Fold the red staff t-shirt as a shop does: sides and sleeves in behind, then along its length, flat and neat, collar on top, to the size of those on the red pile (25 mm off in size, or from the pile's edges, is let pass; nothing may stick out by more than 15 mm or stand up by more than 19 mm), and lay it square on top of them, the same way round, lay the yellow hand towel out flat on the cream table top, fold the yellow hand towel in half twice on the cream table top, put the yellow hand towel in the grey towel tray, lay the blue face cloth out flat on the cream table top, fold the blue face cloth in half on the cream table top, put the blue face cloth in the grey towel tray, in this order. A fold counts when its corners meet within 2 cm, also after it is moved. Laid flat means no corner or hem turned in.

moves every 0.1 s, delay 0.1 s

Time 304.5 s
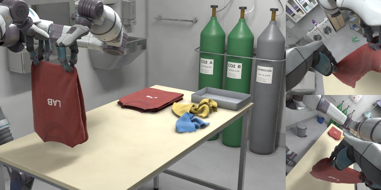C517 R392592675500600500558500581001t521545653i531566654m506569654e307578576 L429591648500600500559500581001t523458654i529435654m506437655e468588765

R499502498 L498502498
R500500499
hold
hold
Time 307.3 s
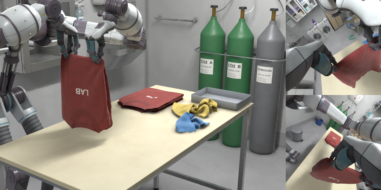C517 R416592721500600501558500581001t521545653i531566654m506569654e329579621 L454592694500600500559500581001t523458654i529435654m506437655e491588809

B494539500
B494540500
B494541500
B494540500
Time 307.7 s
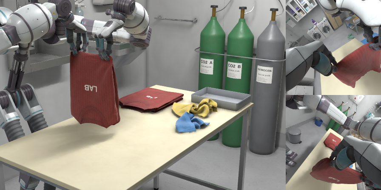C517 R424592736500600501558500581001t521545653i531566654m506569654e337579636 L462592709500600500559500581001t523458654i529435654m506437655e499588825

B495540501
B495540501
B495539500
B494539499
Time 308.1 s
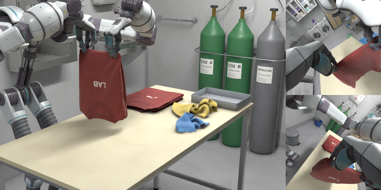C517 R433592752500600501558500581001t521545653i531566654m506569654e346579652 L470592725500600500558500581001t523458654i529435654m506437655e508588841

B494538500
B495537500
B495536500
B495535500
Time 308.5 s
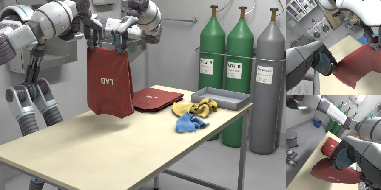C517 R440592767500600500558500581001t521545653i531566654m506569654e353579667 L478592740500600499559501581001t523458654i529435654m506437655e516588856

B495534500
B496532500
B496530500
B496529500
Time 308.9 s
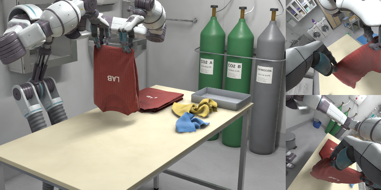C517 R447592780500600500558500581001t521545653i531566654m506569654e360579680 L485592753500600499559501581001t523458654i529435654m506437655e523588869

B496527500
B496525500
B497523500
B497522500
